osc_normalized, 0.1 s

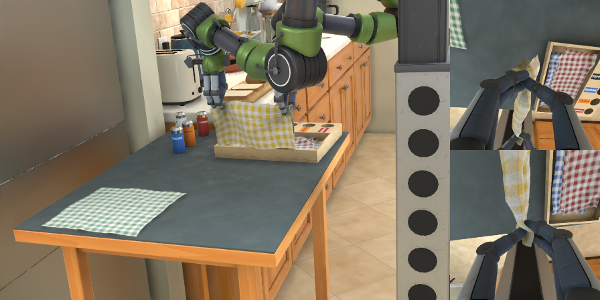R 230 -41 166, 0 0 -100, -5 -100 0, 0, tips 0 -5 142, 12 6 145, -12 8 145. L 418 -50 181, 1 1 -100, -5 -100 -1, 0, tips 0 4 142, 12 -2 144, -12 -6 145. Base. Camera -188 1393 525, 37 -88 -29, -93 -36 -9

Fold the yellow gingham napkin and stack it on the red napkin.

[0.000, -0.001, -0.004, 0.000, 0.000, 0.000, 1.00, 0.000, 0.000, 0.000, 0.000, 0.000, 0.000, 0.000, 0.000, 0.000, 0.000, -0.005, -0.005, 0.000, 0.000, 0.000, 1.00, 0.000, 0.000, 0.000, 0.000, 0.000, 0.000, 0.000, 0.000, 0.000, 0.000, 0.000, 0.000]
